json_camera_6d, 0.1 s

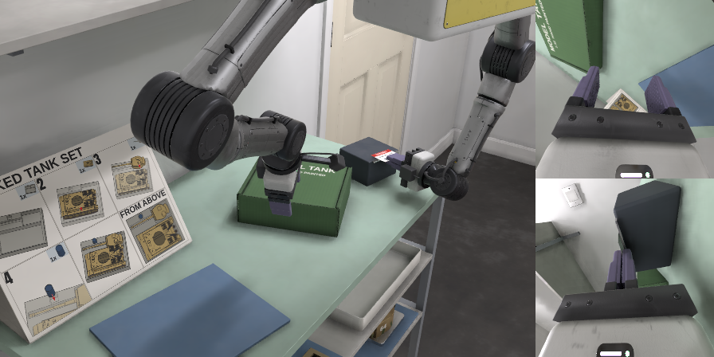R 332 -50 1624, -64 -37 67, -7 90 43, 0. L 36 28 1215, 9 59 80, -23 79 -56, 72. Base. Camera 832, 1 -87 -49
{"right": {"position": [0.332, -0.050, 1.624], "rotation": [0.766, -0.229, 0.600, -0.068, 0.900, 0.430], "gripper": 0.000}, "left": {"position": [0.036, 0.028, 1.215], "rotation": [0.970, 0.133, -0.205, -0.228, 0.794, -0.564], "gripper": 0.072}, "base": [0.000, 0.000, 0.000]}

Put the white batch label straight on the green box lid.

{"right": {"position": [0.335, -0.053, 1.617], "rotation": [0.765, -0.215, 0.607, -0.088, 0.899, 0.430], "gripper": 0.000}, "left": {"position": [0.037, 0.028, 1.215], "rotation": [0.970, 0.132, -0.206, -0.228, 0.793, -0.564], "gripper": 0.072}, "base": [0.000, 0.000, 0.000]}
